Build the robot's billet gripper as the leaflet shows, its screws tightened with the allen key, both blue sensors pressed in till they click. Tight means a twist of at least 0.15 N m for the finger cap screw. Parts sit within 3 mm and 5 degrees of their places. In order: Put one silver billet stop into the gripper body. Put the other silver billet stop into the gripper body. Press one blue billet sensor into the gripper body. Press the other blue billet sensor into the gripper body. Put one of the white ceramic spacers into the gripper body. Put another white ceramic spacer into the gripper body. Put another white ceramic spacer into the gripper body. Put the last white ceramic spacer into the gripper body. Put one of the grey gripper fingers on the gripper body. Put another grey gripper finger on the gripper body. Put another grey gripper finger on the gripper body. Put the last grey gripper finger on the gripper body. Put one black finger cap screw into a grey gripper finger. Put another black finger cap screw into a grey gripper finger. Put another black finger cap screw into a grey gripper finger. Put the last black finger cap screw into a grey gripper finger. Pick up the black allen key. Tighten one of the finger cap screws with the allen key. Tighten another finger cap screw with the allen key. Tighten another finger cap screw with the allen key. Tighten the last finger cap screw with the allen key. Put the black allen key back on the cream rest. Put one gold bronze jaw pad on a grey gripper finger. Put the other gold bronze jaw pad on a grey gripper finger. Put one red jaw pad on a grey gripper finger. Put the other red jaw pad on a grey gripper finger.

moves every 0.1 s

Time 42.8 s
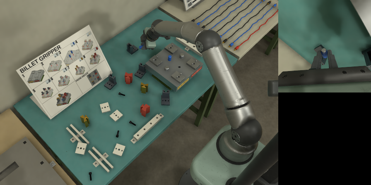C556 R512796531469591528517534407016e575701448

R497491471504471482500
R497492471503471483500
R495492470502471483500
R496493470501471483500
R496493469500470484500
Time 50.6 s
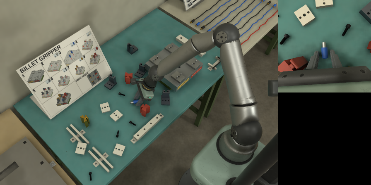C556 R504811448459590489473500596030e591693448

hold
hold
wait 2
R500490501
R501479502500501500500
R507466505500501499500
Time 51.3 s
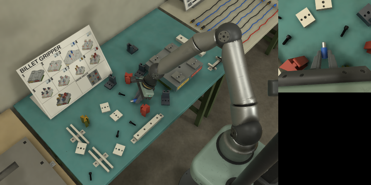C556 R504806448459590489474500597017e593690447

R513457510501499497500
R524456518505497489500
R533462524508495480500e507476476
R537471525511494473500e492482477
R537479526513494469500e479488479
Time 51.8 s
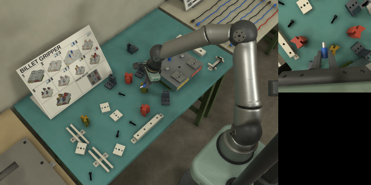C556 R518785459485599498467497595017e600678436

R535485525514494468500
R534487525514495468500
R532489524515495468500
R531490523515496467500
R529491522515496467500
